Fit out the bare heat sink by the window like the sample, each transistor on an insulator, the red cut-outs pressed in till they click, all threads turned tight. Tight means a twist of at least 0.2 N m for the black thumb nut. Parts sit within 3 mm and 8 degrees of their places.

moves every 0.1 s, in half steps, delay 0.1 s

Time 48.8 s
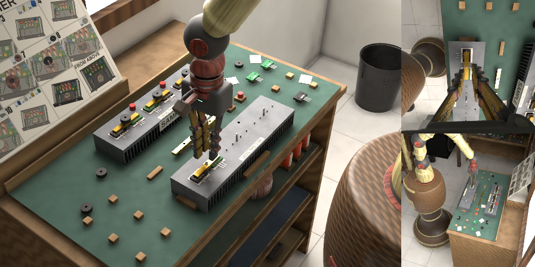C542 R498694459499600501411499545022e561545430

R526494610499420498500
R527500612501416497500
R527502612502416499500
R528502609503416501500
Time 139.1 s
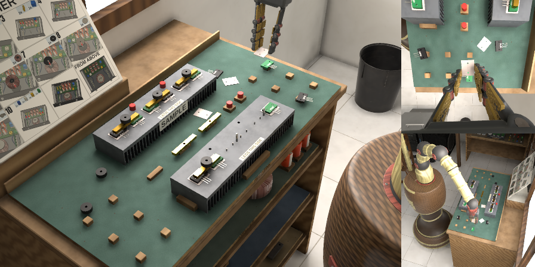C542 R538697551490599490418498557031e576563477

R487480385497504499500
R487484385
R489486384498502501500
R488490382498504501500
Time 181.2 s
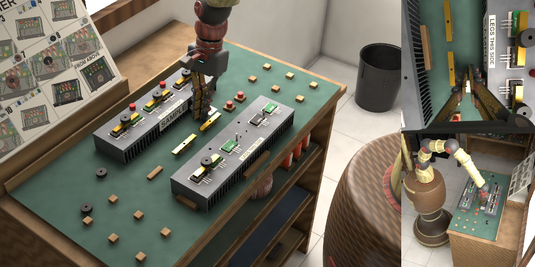C542 R497718513488598486421500562005e551572470

R538502541
R538502541
R538502541
R538502541
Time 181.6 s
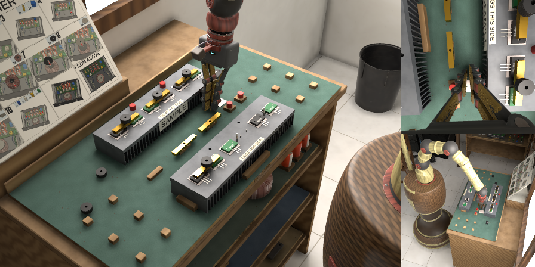C542 R503718522489598486421500561005e555573474

R538502541
R538502541
R536502537
R533502534
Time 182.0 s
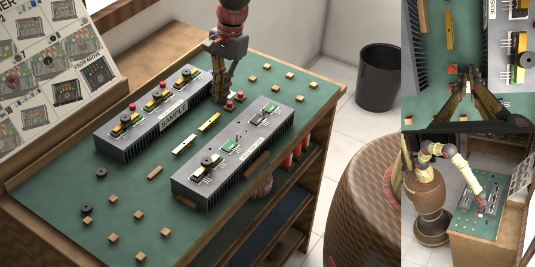C542 R509718529489598486421500562005e558574479

R525502527
R518502519
R513502510
hold
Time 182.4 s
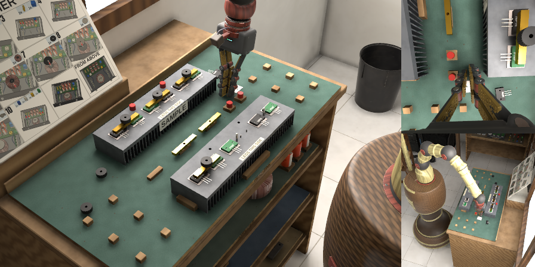C542 R513718534489598486421500561005e560575481

hold
hold
R503494497
R500486496
R500474496502496499500
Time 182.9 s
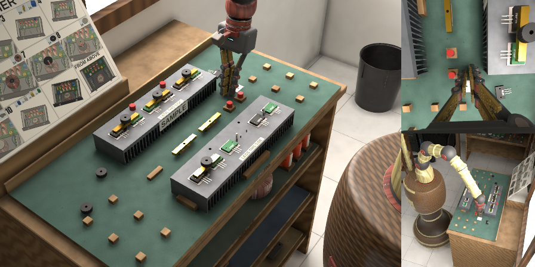C542 R514718534489598486421500562005e560575480

R500464500504488499500
R501462508507468495500
R498464516510448494500
R496470523513432495500
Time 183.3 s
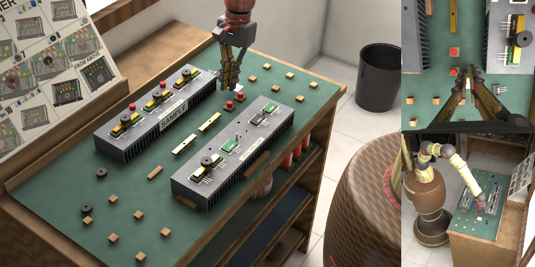C542 R513712535493599488413500549005e559571478

R496478523516426496500
R497484525518422497500
R496488523519422499500
R495492521518422502500
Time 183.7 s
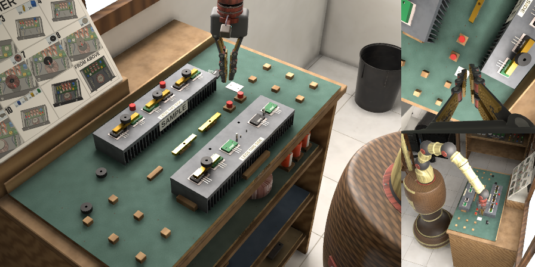C542 R512708540500600498400500499005e558570475

R495496521517422504500
R494500524516422507500
R494504524516422509500
R495516519513430510500
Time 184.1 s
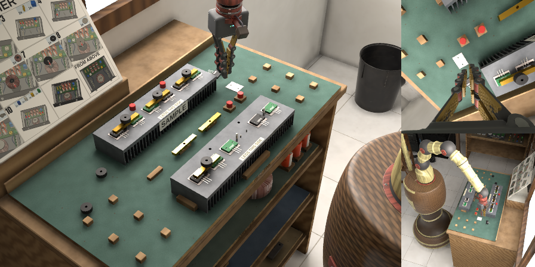C542 R510708545495600508415500447005e559569475

R495524515511442511500
R495526510507466506500
R498524505503486503500
R498514501
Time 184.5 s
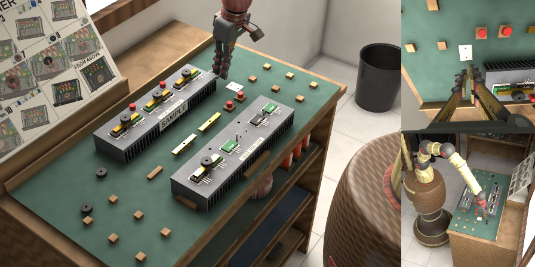C542 R509714548486598511438500422005e560573477

hold
hold
hold
hold
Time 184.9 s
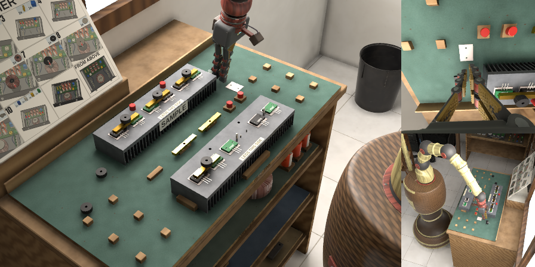C542 R509715548486598511438500421005e559573478

R504502499
R504506499
R504508499
R502508499
